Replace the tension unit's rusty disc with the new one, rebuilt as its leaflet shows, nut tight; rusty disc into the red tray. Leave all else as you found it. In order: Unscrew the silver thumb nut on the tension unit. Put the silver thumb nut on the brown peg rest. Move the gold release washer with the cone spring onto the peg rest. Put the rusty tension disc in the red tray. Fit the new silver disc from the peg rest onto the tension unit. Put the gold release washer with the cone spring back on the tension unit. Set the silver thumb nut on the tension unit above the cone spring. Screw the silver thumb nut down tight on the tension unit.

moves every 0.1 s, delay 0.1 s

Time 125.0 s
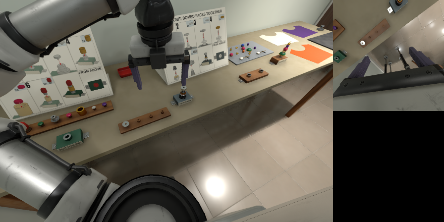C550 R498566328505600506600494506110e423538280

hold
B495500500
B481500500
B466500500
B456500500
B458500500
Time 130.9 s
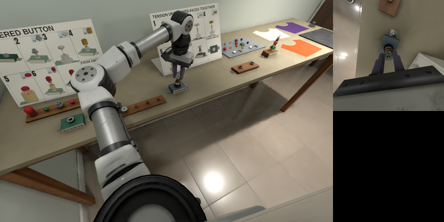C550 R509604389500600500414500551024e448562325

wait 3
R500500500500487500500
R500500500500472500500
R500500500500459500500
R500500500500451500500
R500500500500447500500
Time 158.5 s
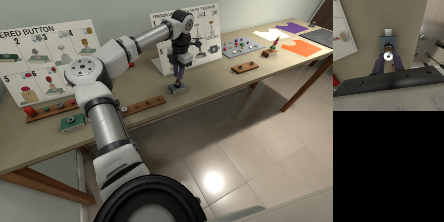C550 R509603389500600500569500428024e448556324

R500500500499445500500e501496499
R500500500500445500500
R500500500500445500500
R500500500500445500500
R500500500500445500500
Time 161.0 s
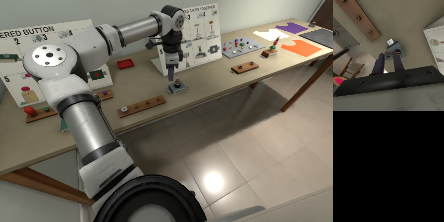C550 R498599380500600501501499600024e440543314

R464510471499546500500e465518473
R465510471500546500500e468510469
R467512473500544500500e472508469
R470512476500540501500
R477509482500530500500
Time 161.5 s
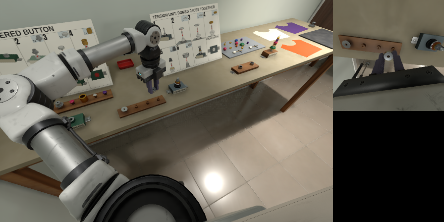C550 R481604366500600500569500572024e422551299

R485506488499520500500
R493503494499510500500
hold
hold
hold
R499509501
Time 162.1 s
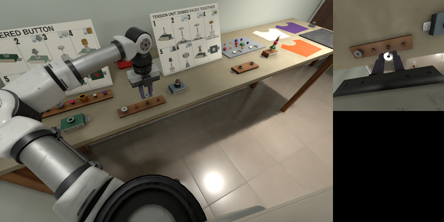C550 R474607360500600500589500546024e416555292

R499518502
R500519502
R500514502
R500510501
R500508500
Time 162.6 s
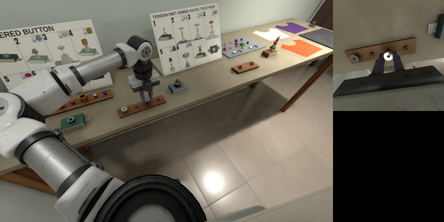C550 R474614361500600499589500546024e416558293

R500505500
hold
hold
R500501500500500500510
R500501500501500500509
hold
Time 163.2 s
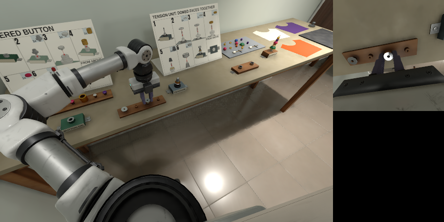C550 R474616361500600499589500547024e416559293

hold
hold
hold
R500494500
R500485500
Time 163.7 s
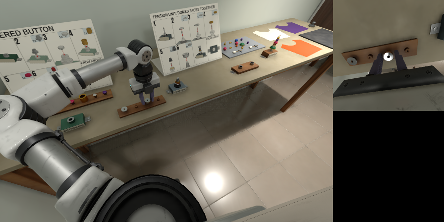C550 R474616361500600500589500547033e416559292

R501479502501502501500
R504478504504504501500
R509482508508506501500
R514488512511509502500
R517493515514511502500
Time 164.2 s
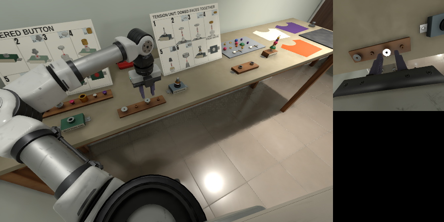C550 R476607363499600506591498542033e417554292

R518494516515511503500
R518494516515511503500
R518493516515511502500
R517493515515512502500
R517493515515512503500
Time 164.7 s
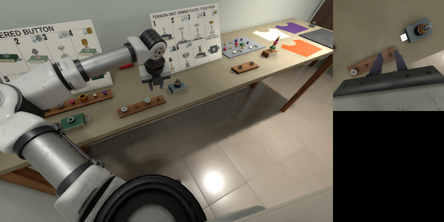C550 R485603371498595533598495521033e418553294

R518493515515511503500e501506504
R518493515514511502500e501507504
R519493515514511502500
R519493516515511502500
R523495517513510502500
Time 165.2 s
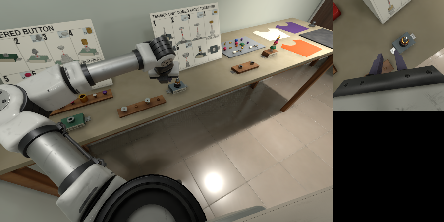C550 R495599380503583556600497499033e419555296

R528499519509507501500
R528502519
R522504515501501500500
R513502509
R505501504
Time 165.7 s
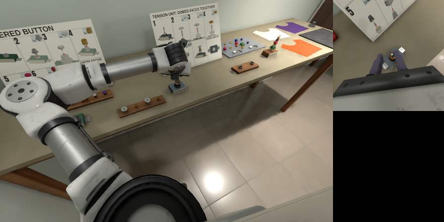C550 R508599389508574566599500488033e425557305

hold
hold
hold
R500507500
R500514501
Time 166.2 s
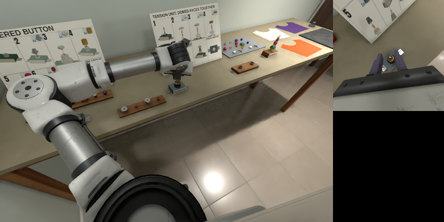C550 R509599390508574567599500488033e426557306

R501517502
R501516502
R501512501
R500508500
R500505500
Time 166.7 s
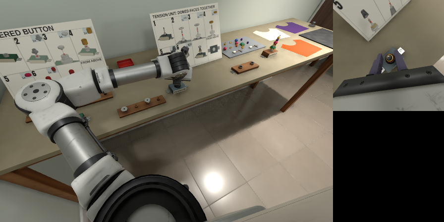C550 R509607391508574567599500488033e426561307

hold
R500500500
R500499500501500500467
hold
R500500500500500500500
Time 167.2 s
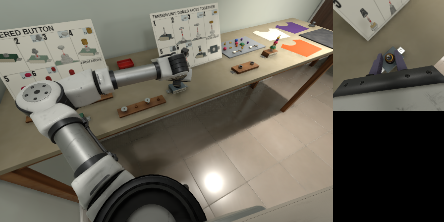C550 R509608391508574567599500488033e426562307

hold
hold
hold
R500499500
R500496500
R500492500
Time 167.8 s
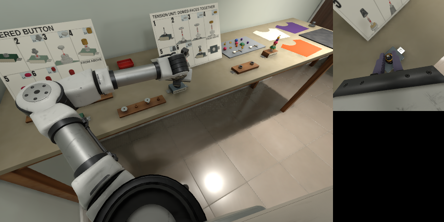C550 R509607391508574567599500488020e426562307

R500489500
R500488500
R500492500
hold
hold
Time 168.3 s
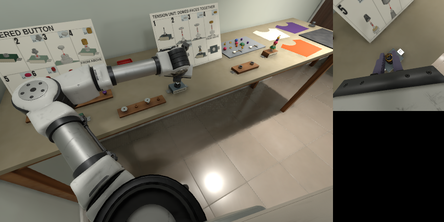C550 R509603391508574567599500488020e426559307

R500505500
R500509500
R500511500
R500510500
R500506500
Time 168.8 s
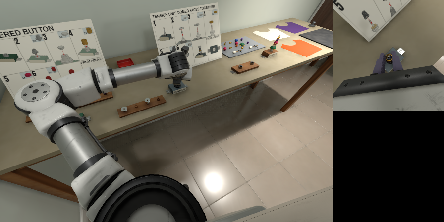C550 R509606391508574567599500488020e426561307

R500503500500500500510
hold
hold
hold
hold
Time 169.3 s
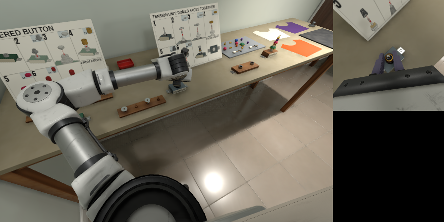C550 R509608391508574567599500488029e426562308

hold
hold
hold
hold
R500499501
hold
hold
R500500500500500500470
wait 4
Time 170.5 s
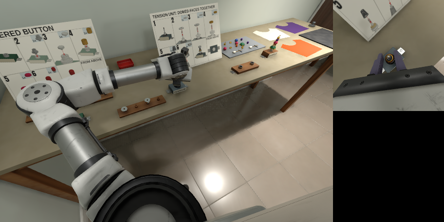C550 R509607391508574567599500488030e426562308

hold
hold
R500496500
R500492500
R500489499
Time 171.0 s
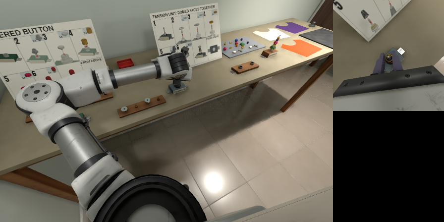C550 R509606391508574567599500488019e426561308

R500488499
R500492500
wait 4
R500500501
hold
hold
R500492501
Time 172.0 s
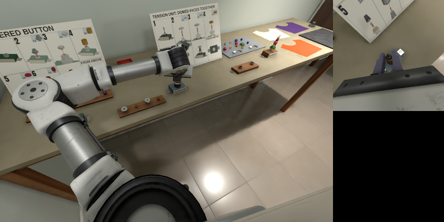C550 R509602391508574567599500488019e426559307

R499485501
R497483498500499500500
R495487494500498500500e497490494
R490495487500497500500e492493489
R484503481500495500500e488497485
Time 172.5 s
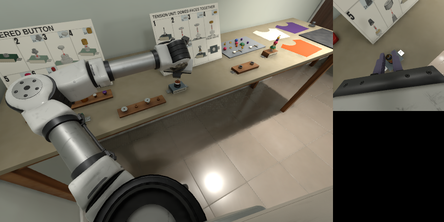C550 R508596390507574567599500489019e426556306

R477510474500493500500e483501479
R472514468500492500500
R470515465500492500500
R471515465499493500500
R475514470
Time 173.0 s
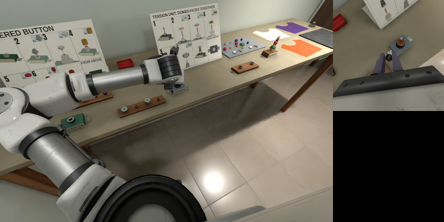C550 R496601375499573568600500501019e417557294

R480512476
R486509483500499501500
R491506489
R496503494500500500500
R499501498
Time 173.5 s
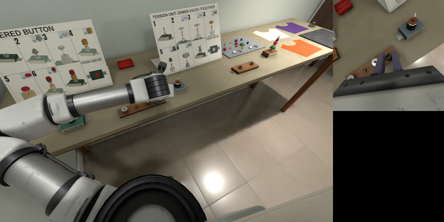C550 R486607364496574567600501506019e410560281

hold
hold
R499504506
R499507511
R500509513
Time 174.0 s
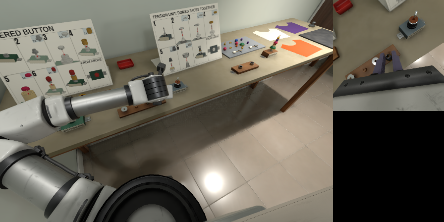C550 R486608364496574567600500505019e409561281

R500509512
R500508508
R499508504
R500507501
R500506500
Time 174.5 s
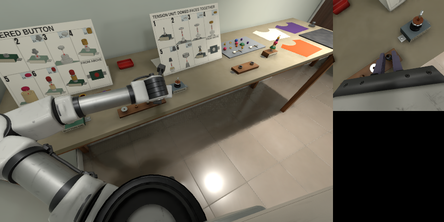C550 R486612369496574567600500505019e410564284

R500504500e500498500
R500502500
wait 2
R500501500500500500510
R500501500500500500509
hold
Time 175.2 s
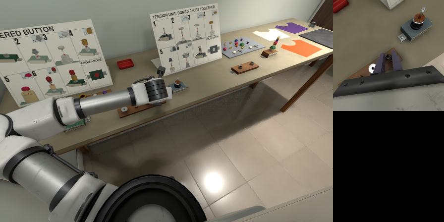C550 R486614369496574568600500505019e410564284

hold
hold
hold
R500495500
R500487500
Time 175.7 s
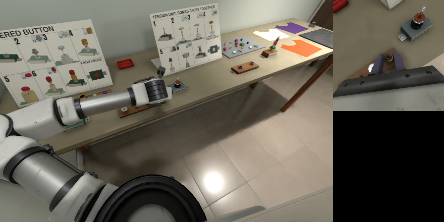C550 R486614369497574568600500505028e410564284

R501479501
R503475502499501500500
R510476508499503500510
R519480516500506500500
R527485524500508500500
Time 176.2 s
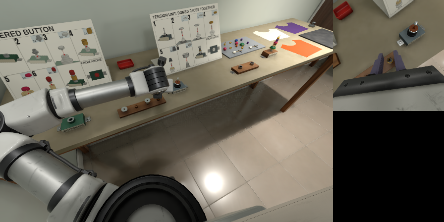C550 R487604370498574567600500503028e412558285

R533488530500510500500
R535493531500509500500
R533498529501505500500
R527502523501502500500
R519503516
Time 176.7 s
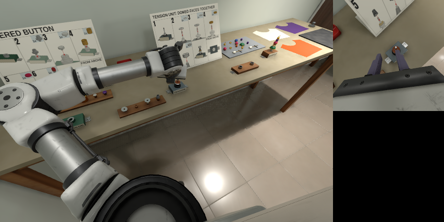C550 R504599385507574567599500489038e422557301

R510502510
R504501504
hold
hold
hold
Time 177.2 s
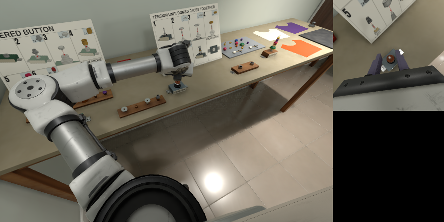C550 R509600390507574567599500489038e426557307

hold
R500507501
R499514502
R499518502
R500517502
R500513501e500504501
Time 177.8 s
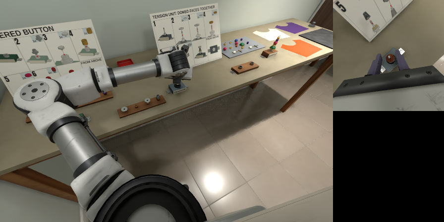C550 R509606391507574567599500489038e426560307

R500510500
hold
hold
R500500500
R500500500500501500462
hold
